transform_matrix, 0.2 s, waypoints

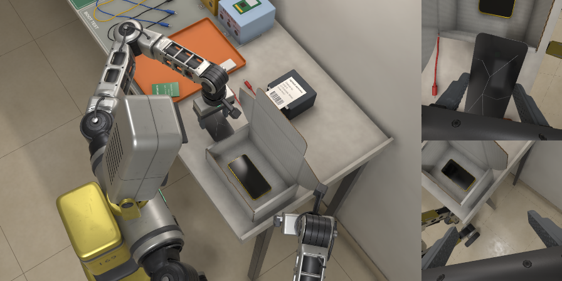R 388 -226 249, 22 36 -91, 84 -54 0, 110. L 372 199 118, 0 1 -100, -100 -5 0, 70. Base. Camera -2 -502 1450, 22 42 -88, 88 -47 0
right matrix: 0.487 0.844 0.224 0.388 0.764 -0.536 0.359 -0.226 0.423 -0.003 -0.906 0.249; gripper: 0.110
left matrix: 0.048 -0.999 0.002 0.372 -0.999 -0.048 0.008 0.199 -0.008 -0.002 -1.000 0.118; gripper: 0.070
base: 0.000 0.000 0.000

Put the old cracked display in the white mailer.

right matrix: 0.487 0.844 0.224 0.388 0.764 -0.536 0.359 -0.226 0.423 -0.004 -0.906 0.249
left matrix: 0.066 -0.998 0.003 0.381 -0.998 -0.066 -0.001 0.144 0.001 -0.003 -1.000 0.116; gripper: 0.067
